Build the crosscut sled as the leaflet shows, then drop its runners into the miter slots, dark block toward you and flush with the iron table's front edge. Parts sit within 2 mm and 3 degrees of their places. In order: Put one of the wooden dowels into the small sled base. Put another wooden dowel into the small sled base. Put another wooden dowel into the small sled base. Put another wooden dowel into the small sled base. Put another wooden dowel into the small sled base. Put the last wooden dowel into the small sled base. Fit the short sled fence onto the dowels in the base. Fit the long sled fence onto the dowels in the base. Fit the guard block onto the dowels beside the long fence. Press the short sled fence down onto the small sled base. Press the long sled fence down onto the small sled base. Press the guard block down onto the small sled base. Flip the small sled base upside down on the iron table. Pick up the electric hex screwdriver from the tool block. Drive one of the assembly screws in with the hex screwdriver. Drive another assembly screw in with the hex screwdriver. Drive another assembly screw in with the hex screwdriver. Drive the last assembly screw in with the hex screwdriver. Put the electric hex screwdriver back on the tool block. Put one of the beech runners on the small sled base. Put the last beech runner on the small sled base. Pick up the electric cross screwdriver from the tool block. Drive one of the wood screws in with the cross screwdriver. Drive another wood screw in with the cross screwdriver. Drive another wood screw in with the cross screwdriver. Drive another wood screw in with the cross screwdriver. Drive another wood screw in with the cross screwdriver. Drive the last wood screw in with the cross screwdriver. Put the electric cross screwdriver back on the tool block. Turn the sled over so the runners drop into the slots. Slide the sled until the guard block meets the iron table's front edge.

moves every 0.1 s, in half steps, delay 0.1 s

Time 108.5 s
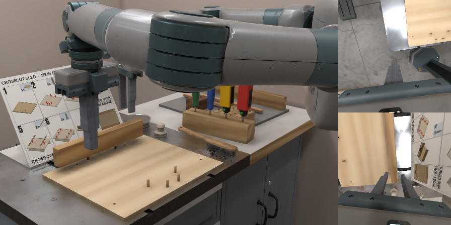C519 R469618612499600500443500582046e543546650 L461591464500600500566500575000e509525393

R603486619499534497500
R603486621498534499500
R604486622499534497500
R605486620501534498500
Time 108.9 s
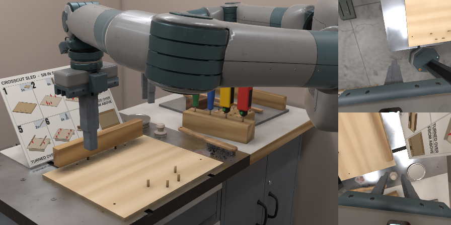C519 R487616633499600500462500592046e563544665 L461591464500600500566500575000e509525393

R603486619501534498500
R602486618500534500500
R602486618500534500500e614488532
R603486619500534500500e608486525
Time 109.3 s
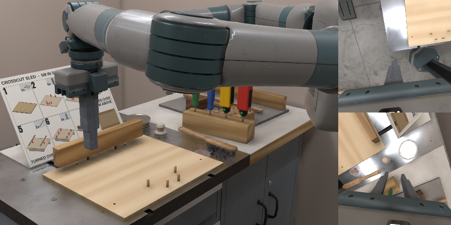C519 R504614655499600500481500598046e585543674 L461591464500600500566500575000e509525394

R603486619501534498500
R603486619501534498500
R602486618501534498500
R602484618500534500500
